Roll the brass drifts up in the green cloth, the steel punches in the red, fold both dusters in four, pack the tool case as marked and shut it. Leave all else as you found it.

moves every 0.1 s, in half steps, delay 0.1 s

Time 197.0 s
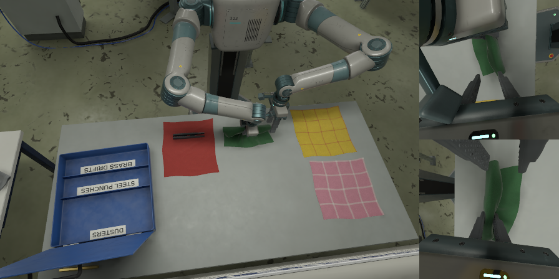C563 R554787404496596529512529405024e476700398 L584774402502598481489519598052e661677430

R500490509545500505500 L494496506463500496500
R500492509545500505500 L487496507463500496500
R500490509545500505500e546542500 L469502515459500495500
R500492509545500505500 L451508523457500494503
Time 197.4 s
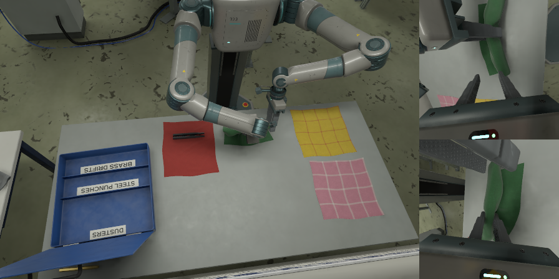C563 R554787405494586551510552415024e480707398 L583774403504593463489538592055e657677428

R498492508544500504500 L433512526453500494500
R499492506543500506500 L423514528453500494500
R497492505541500505500 L416514527452500496500
R499492506541500505500 L416514527454500497500
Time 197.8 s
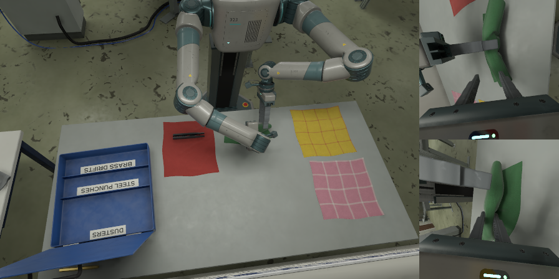C563 R554786406491571570509570429024e488714399 L573776407507581442491559580058e639686419

R499492506535500503500 L428510526458500497500
R499492506528500504500 L443506521467500498500
R500494504517500503500 L463502516
hold
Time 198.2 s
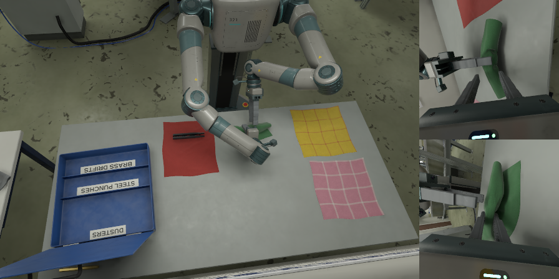C563 R554785406490559580507581442024e494720400 L563778410508568427492573568058e619696413

L493500505496500500500
hold
hold
hold
